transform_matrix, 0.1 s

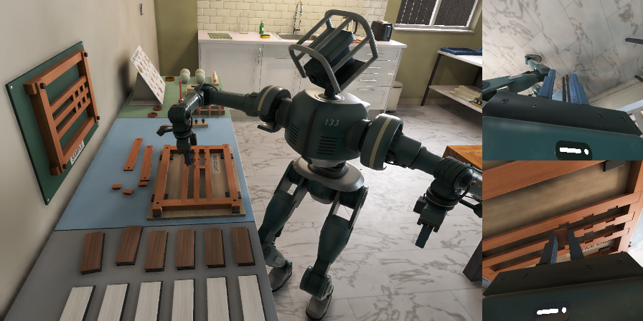R 320 -408 76, -21 -3 -98, -71 -68 17, 21. L 259 418 131, 0 0 -100, 100 -5 0, 28. Base. Camera 1062 399 712, -69 -51 -50, -62 79 5
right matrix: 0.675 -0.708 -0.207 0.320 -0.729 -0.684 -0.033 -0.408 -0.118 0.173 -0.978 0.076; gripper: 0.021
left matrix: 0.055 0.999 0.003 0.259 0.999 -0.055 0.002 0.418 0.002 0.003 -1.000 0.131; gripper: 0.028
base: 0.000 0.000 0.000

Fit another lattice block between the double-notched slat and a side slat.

right matrix: 0.683 -0.694 -0.227 0.305 -0.718 -0.695 -0.037 -0.410 -0.132 0.188 -0.973 0.062; gripper: 0.012
left matrix: 0.055 0.999 0.003 0.260 0.999 -0.055 0.003 0.418 0.003 0.003 -1.000 0.131
